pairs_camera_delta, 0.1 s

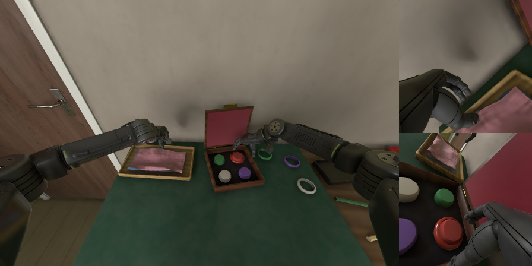R 212 86 721, -2 74 67, -85 -37 38, 78, tips 12 -6 104, 20 85 105, 5 85 105, -9 34 50, -19 35 45. L -158 40 683, 1 65 76, -9 75 -65, 30, tips 13 -18 105, 20 -61 105, 5 -61 105, -8 -33 56, -18 -32 50. Base. Head 0 41. Camera 604, 0 -75 -66

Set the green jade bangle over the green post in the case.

R: position x=+64 y=-8 z=-6 rotation rx=-0.1 ry=+0.1 rz=+0.2 grip=+1 thumb thumb_x=+0 thumb_y=+0 thumb_z=+0 index index_x=+0 index_y=+0 index_z=+0 middle middle_x=+0 middle_y=+1 middle_z=+0 ring ring_x=+0 ring_y=+0 ring_z=+2 little little_x=+1 little_y=-2 little_z=+3 | L: position x=+0 y=+0 z=+0 grip=-1 thumb thumb_x=+0 thumb_y=+0 thumb_z=+0 index index_x=+0 index_y=+0 index_z=+0 ring ring_x=+0 ring_y=+0 ring_z=+0 little little_x=+1 little_y=+0 little_z=+0 | base forward=+0 left=+0 turn_left=+0.0
